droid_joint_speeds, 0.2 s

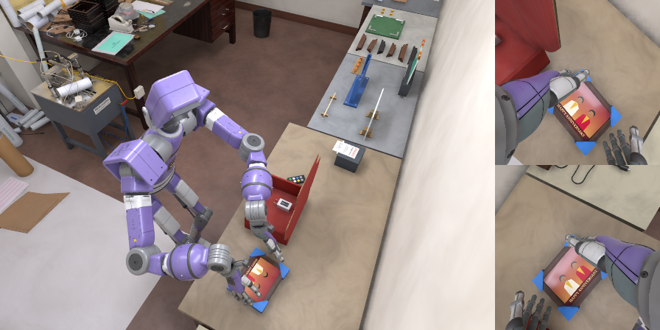R joints 59 46 -19 99 54 -92 113, 559 -275 95, 29 69 -66, 22 -72 -66, 39, tips 69 87 87, 33 137 104, 6 147 110, -22 139 104. L joints 104 -6 -85 62 65 -71 143, 571 -210 96, 6 -75 -66, -43 -62 66, 40, tips 69 -88 86, 33 -137 103, 6 -147 109, -22 -139 104. Torso joints 439. Base. Camera 728 -686 1269, -27 58 -77, 90 43 1

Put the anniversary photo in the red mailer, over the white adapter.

[-0.12, -0.03, -0.02, -0.04, -0.08, 0.14, -0.03, 0.59, 0.000, 0.000, 0.000, 0.000, 0.000, 0.000, 0.000, 0.000, 0.000, 0.000, 0.000, 0.000, -0.11, -0.03, -0.04, -0.06, -0.08, 0.09, 0.00, 0.58, 0.000, 0.000, 0.000, 0.000, 0.000, 0.000, 0.000, 0.000, 0.000, 0.000, 0.000, 0.000, 0.000, 0.000, 0.000, 0.00]
